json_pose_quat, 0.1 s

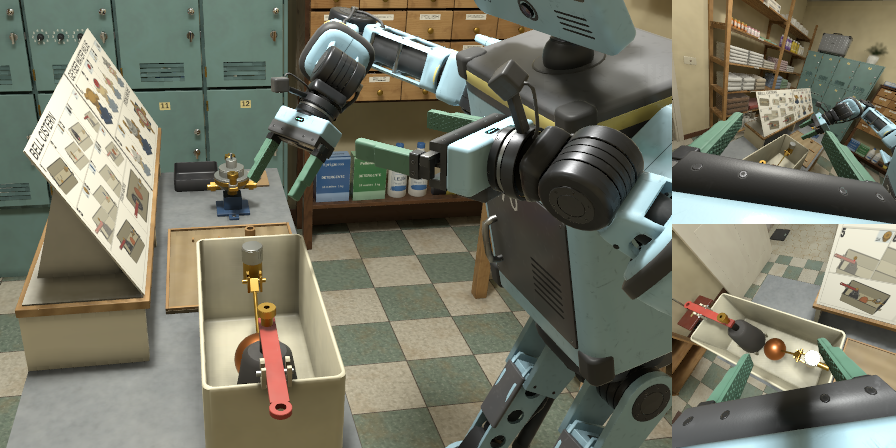R 453 -165 320, 58 33 -74, 49 -87 -1, 90. L 397 228 535, 51 -86 -7, -86 -51 4, 110. Base. Camera 685 921 798, -27 -86 -44, -96 28 3
{"right": {"position": [0.453, -0.165, 0.320], "rotation": [0.095, -0.904, -0.234, -0.346], "gripper": 0.090}, "left": {"position": [0.397, 0.228, 0.535], "rotation": [0.349, 0.641, -0.352, 0.585], "gripper": 0.110}, "base": [0.000, 0.000, 0.000]}

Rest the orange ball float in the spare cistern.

{"right": {"position": [0.450, -0.168, 0.319], "rotation": [0.095, -0.904, -0.234, -0.345]}, "left": {"position": [0.398, 0.228, 0.534]}}
